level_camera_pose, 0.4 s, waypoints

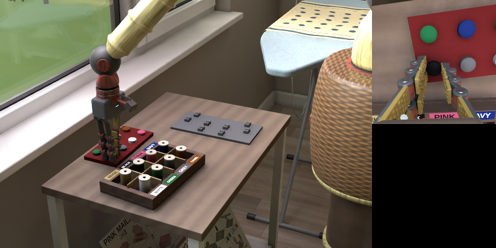R -217 769 1383, 0 100 0, 52 0 86, 23. Camera 1541, 0 44 90, 100 1 0
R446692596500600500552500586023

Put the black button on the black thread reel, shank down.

R449682592500600500552500586015
